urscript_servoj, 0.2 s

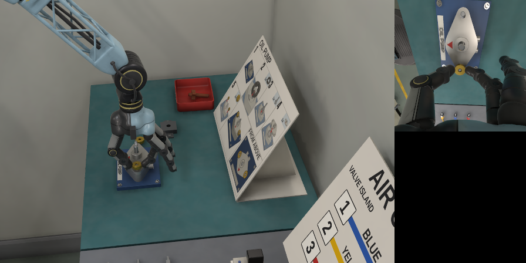R joints 12 35 9 107 -8 38 11, 692 -56 74, -1 0 -100, 99 -16 -1, 21, tips 0 -24 176, 30 95 176, 0 21 178, -30 94 176. Torso joints 487. Camera 537 -1343 1091, 20 79 -58, 96 -27 -3
servoj([0.2093, 0.6190, 0.1543, 1.8754, -0.1422, 0.6677, 0.1930])
rq_move(219)
set_thumb([0.000, -0.024, 0.176])
set_index([0.030, 0.095, 0.176])
set_middle([0.000, 0.021, 0.178])
set_ring([-0.030, 0.094, 0.176])
set_torso([0.487])

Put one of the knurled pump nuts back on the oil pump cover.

servoj([0.2158, 0.6236, 0.1634, 1.8754, -0.1530, 0.6636, 0.2018])
rq_move(244)
set_thumb([0.000, -0.017, 0.173])
set_index([0.030, 0.096, 0.176])
set_middle([0.000, 0.010, 0.174])
set_ring([-0.030, 0.095, 0.176])
